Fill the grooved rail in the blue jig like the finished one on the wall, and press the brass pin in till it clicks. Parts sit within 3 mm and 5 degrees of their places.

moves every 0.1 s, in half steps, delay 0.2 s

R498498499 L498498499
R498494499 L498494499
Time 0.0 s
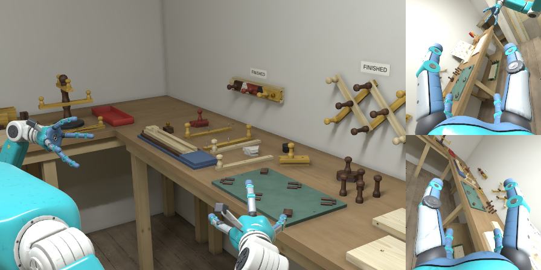C517 R517614480499507600600504501126t500427623i572500623m500572623r428500623e476668416 L400608601589507455455499411126t500573623i573500623m500427623r427500623e319667617

R499486498e498490499 L499486498e496488499
R501476498e498478499 L499476498e494476498
R499468498e496468499 L499468498e493468496
R498460499e497462497 L500460500e495460496
R498450499e501454498 L500450500e496452501
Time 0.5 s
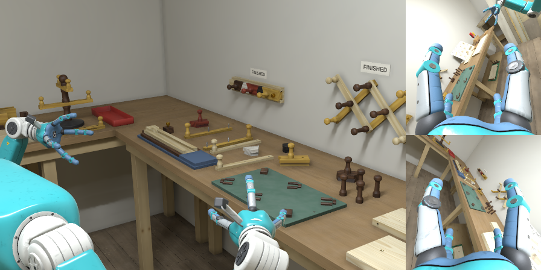C517 R516609480499507600600504501126t500427623i572500623m500572623r428500623e476663415 L400603601589507455455499411126t500573623i573500623m500427623r427500623e318662617

R500442500e505450497 L498442499e496446505
R500448500e501452496 L498448499e498450501
R498454499e499456498 L500454500e496454499
R499456498e498460499 L500456500e497458497
R500456500e498458499 L498456499e497458497
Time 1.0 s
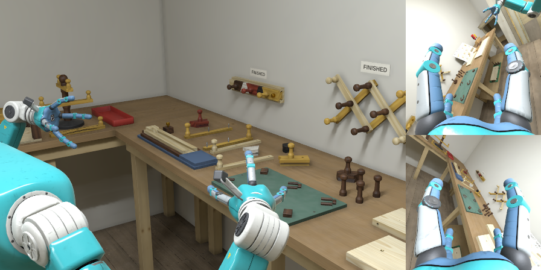C517 R516596480499507600600504501126t500427623i572500623m500572623r428500623e477650414 L400590601589507455455499411126t500573623i573500623m500427623r427500623e318648617

R500458500e496460499 L498458499e495460494
R498458499e496460499 L499458498e495458496
R498456499e499458498 L501456498e496458499
R500458500e499460498 L500456500e499458498
R501458498e498460499 L500458500e499460498
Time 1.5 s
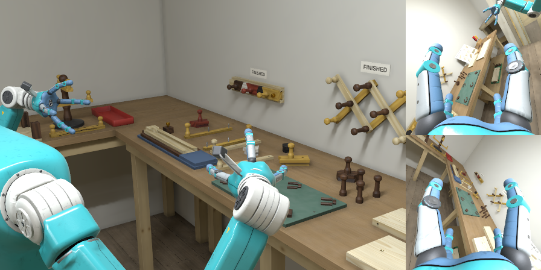C517 R516584480499507600600504501126t500427623i572500623m500572623r428500623e476638414 L400578601589507455455499411126t500573623i573500623m500427623r427500623e317636617

R501456498e498460499 L498456499e496458499
R500454500e499458498 L498456499e496458499
R498456499e499460498 L500458500e496458499
R498460499e496462499 L500458500e498460499
R500462500e496462499 L498460499e497462497
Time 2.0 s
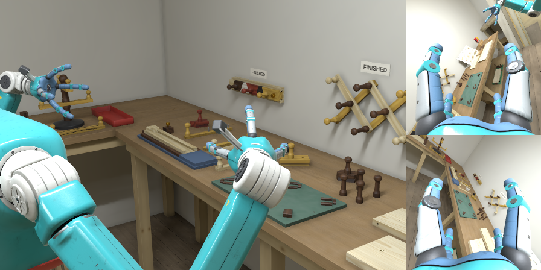C517 R516573480499507600600504501126t500427623i572500623m500572623r428500623e476627414 L400567601589507455455499411126t500573623i573500623m500427623r427500623e316625617

R500460500e496460499 L498460499e497462497
R499458498e498460499 L501460498e497460497
R499456498e499458498 L501456498e496456499
R500458500e497458497 L500458500e496458499
R500466500e494464498 L498466499e493464494
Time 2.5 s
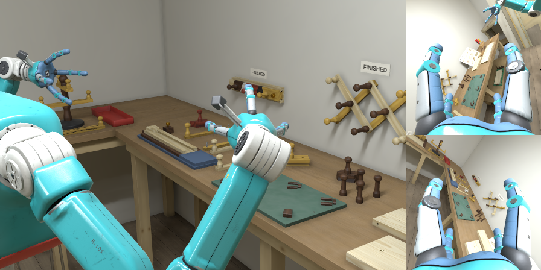C517 R517562480499507600600504501126t500427623i572500623m500572623r428500623e476615413 L400556601589507455455499411126t500573623i573500623m500427623r427500623e315613616

R498476499e494474500 L498476499e494474492
R498486499e496486501 L498484499e495486496
hold
hold
B500500501
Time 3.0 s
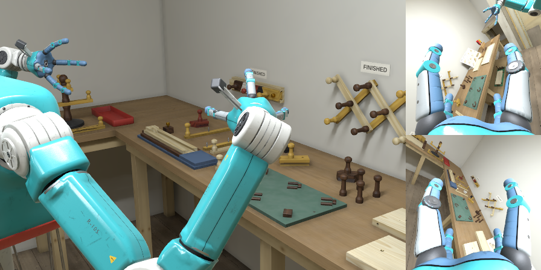C517 R516557480499507600600504501126t500427623i572500623m500572623r428500623e474609413 L400551601589507455455499411126t500573623i573500623m500427623r427500623e314607615

B500500508
B500500523
B500500540
R499496502 L496498499 B500501553
B500502563
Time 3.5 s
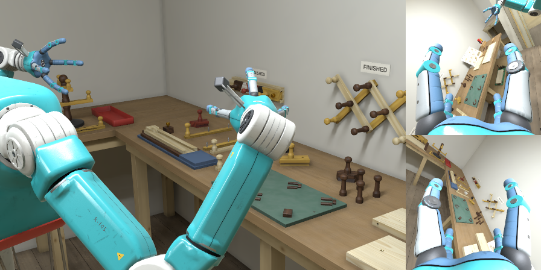C517 R518557488493507600600504507126t500427623i572500623m500572623r428500623e480609419 L395551602591507460460499408126t500573623i573500623m500427623r427500623e308607611

B500503570
B500504572
R498498499 B500506567
B500508560
B500509551
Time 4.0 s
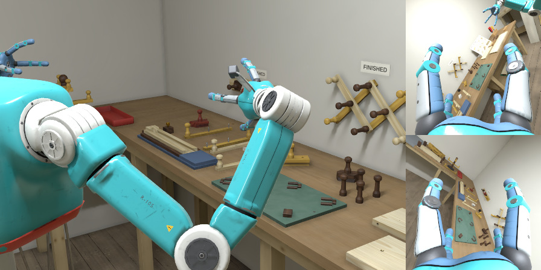C517 R517557522470507595595504530126t500427623i572500623m500572623r428500623e497609446 L370551603598507483483499402126t500573623i573500623m500427623r427500623e284607592

B500510538
B501512522
R501498498 B503512509
R501498496 L502498501 B507513503
B512513500
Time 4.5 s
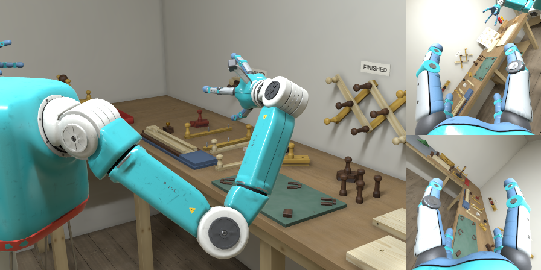C517 R514557539459507591591504541126t500427623i572500623m500572623r428500623e503609461 L359551602600507495495499400126t500573623i573500623m500427623r427500623e274607580

B518513494
B524513488
R503498505 B530512488
B535512489
B540512491
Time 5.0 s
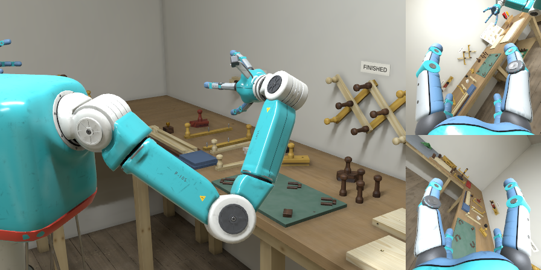C517 R516557556454507588589504546126t500427623i572500623m500572623r428500623e509609477 L358551611600507500500499400126t500573623i573500623m500427623r427500623e274607585

B546511492
R500498500 B551511493
B554510495
B558510497
B562509497
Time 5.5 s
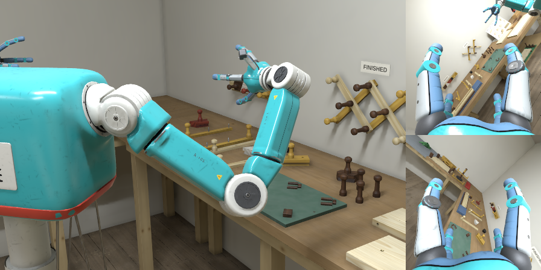C517 R521557587450507586586504550126t500427623i572500623m500572623r428500623e518609507 L360551634600507505505499400126t500573623i573500623m500427623r427500623e278607603

B567509498
B569508499
B571508500
B573507501
B573507501
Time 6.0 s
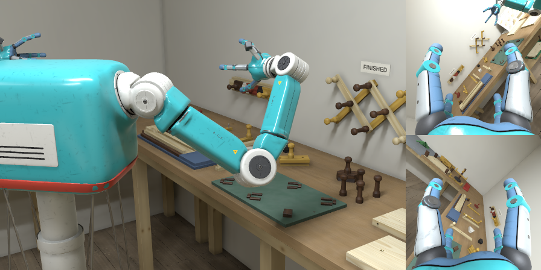C517 R526557630444507582583504556126t500427623i572500623m500572623r428500623e529609551 L363551666599507512512499401126t500573623i573500623m500427623r427500623e283607630

B574506501
B575506501
B575505501
B574504500
B573504500
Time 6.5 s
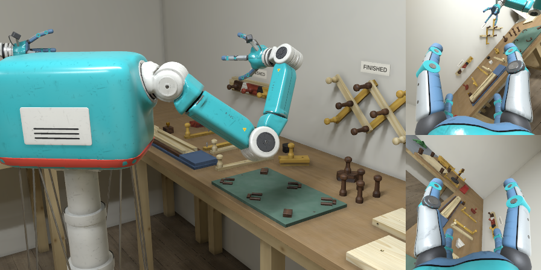C517 R528557680437507577578504563126t500427623i572500623m500572623r428500623e537609601 L362551702598507520520499402126t500573623i573500623m500427623r427500623e286607659

B571504501
B568503500
B566503498
B563503500
B559503499
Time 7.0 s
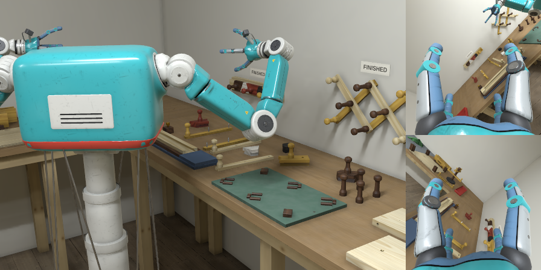C517 R527557726432507573573504568126t500427623i572500623m500572623r428500623e542609648 L360551737596507527527499404126t500573623i573500623m500427623r427500623e287607689

B555503497
B551503496
B546503495
B542503493
B536503492
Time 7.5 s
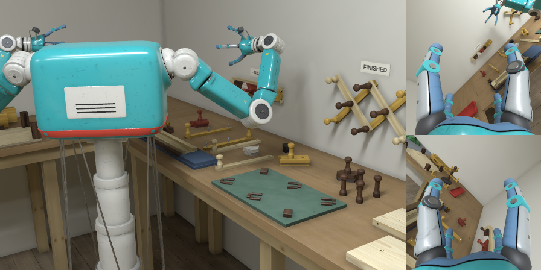C517 R524557763428507569569504572126t500427623i572500623m500572623r428500623e543609685 L356551763594507532533499405126t500573623i573500623m500427623r427500623e286607710

B530503491
B525503488
B518503486
B512503487
B507503488
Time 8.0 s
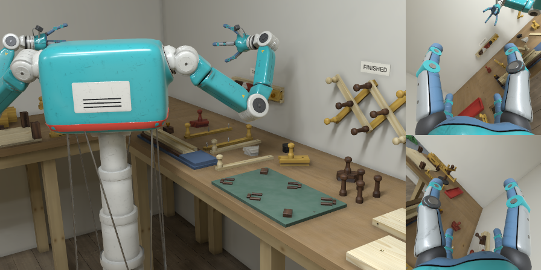C517 R522557781426507567567504574126t500427623i572500623m500572623r428500623e543609704 L354551777594507535535499406126t500573623i573500623m500427623r427500623e285607723

B502503487
B499502482
L501496496 B498502473
R501498496 B498501460
B499500449
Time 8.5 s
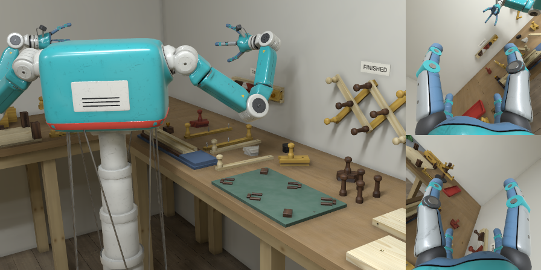C517 R526557776430507571571504570126t500427623i572500623m500572623r428500623e543609699 L358551782595507529529499404126t500573623i573500623m500427623r427500623e287607732

L502498501 B499499437
R501498498 L502498501 B500498430
B500496427
B501495425
B501494426
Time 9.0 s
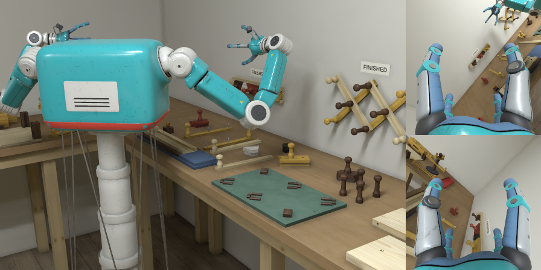C517 R541557748447507585585504553126t500427623i572500623m500572623r428500623e540609669 L379551791599507508508499400126t500573623i573500623m500427623r427500623e298607758

B501492433
B501490442
B501489454
B500488468
R499498502 L498498499 B499487483
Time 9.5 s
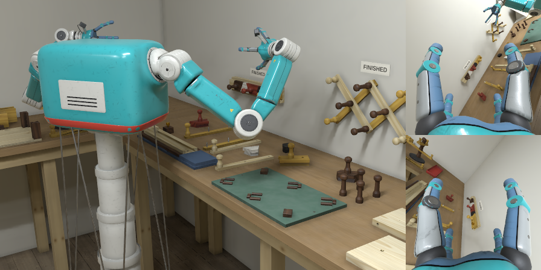C517 R550557717468507595595504532126t500427623i572500623m500572623r428500623e531609641 L403551797599507484484499401126t500573623i573500623m500427623r427500623e316607784

R498496501
R498496499 L495496496
hold
hold
hold
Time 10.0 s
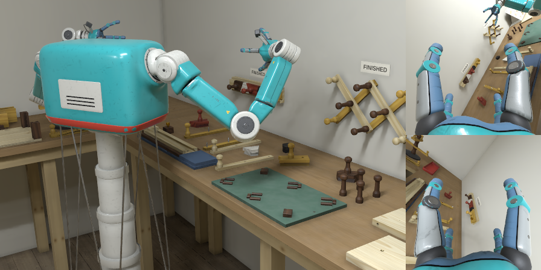C517 R551557714471507595596504529126t500427623i572500623m500572623r428500623e529609638 L405551797598507481481499402126t500573623i573500623m500427623r427500623e319607787

R514514489493502504500t500507500i493500500m500493500r507500500 B500500500
R530530476483504507500t500512500i488500500m500488500r512500500
R548548466473508513500t500511500i489500500m500489500r511500500
R557560457464514516500t500509499i490500499m500490499r510500499
R564568448454520520500t500506500i490500500m500490500r510500500
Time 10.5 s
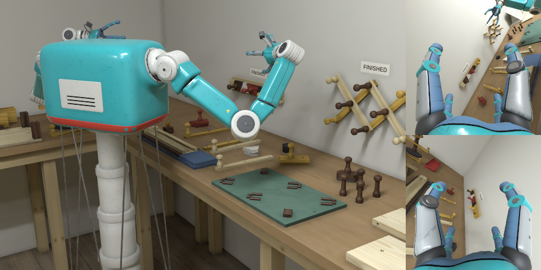C517 R557564710473517595596513525110t500438624i562500624m500562624r438500624e529607634 L406551798598507481481499402126t500573623i573500623m500427623r427500623e319607787

R568574447449526522500t500505500i489500500m500489500r511500500
R569574452447532522500t500505500i488500500m500488500r512500500
R566572453448536520500t500506500i489500500m500489500r511500500
R564570454451542519500t500508500i489500500m500489500r511500500
R561568456454546515500t500508500i495500500m500495500r505500500
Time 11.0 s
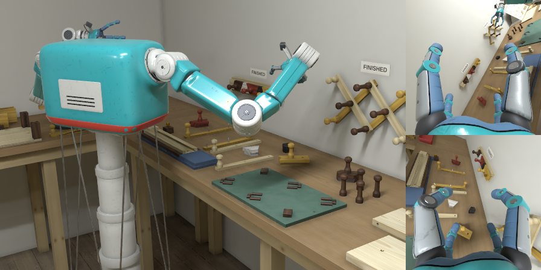C517 R576585696490555583593535488085t500447623i546500623m500546623r454500623e530595621 L405551797598507481481499402126t500573623i573500623m500427623r427500623e319607787

R561568456457550512500t500509500i495500500m500495500r505500500
R561568456458554508500t500508500
R561570456461556505500t500504499i489500498m500489498r511500498e502482492
R563572456466558500500t500519495i469500489m500469489r531500489e504492501
R566574455470560495500t500505499i494500499m500494499r506500499e503498503
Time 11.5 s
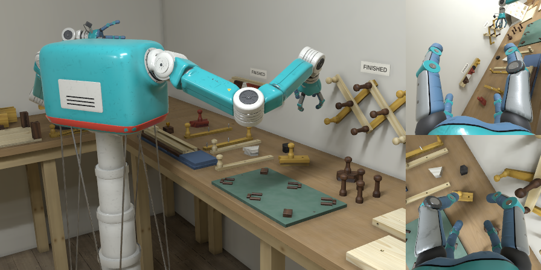C517 R594606683516583553570529434064t500460623i537500623m500537623r463500623e531587616 L405551797598507481481499402126t500573623i573500623m500427623r427500623e319607787

R567578451471560491500t500499501i510500502m500510502r490500502e506502508
R567580451476558489500e504512514
R566578453481552486500t500496501e506520523
R561576456486544485500
R551566463489534486500
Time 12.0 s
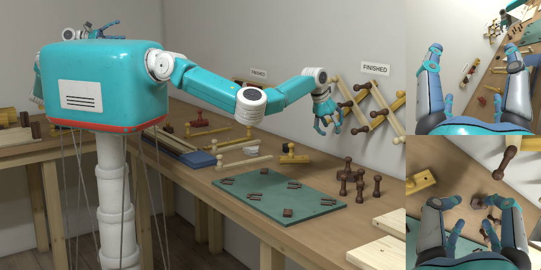C517 R613628670542589517526506404060t500463623i536500623m500536623r464500623e532588619 L405551797598507481481499402126t500573623i573500623m500427623r427500623e319607787

R533548474495520490500
R519530485
R509514490501502498500
R504506495
hold
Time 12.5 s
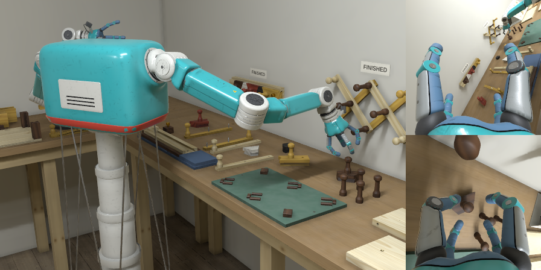C517 R622640664550587505510500400062t500462623i538500623m500538623r462500623e533593623 L405551797598507481481499402126t500573623i573500623m500427623r427500623e319607787

hold
hold
hold
hold
R498494499
hold
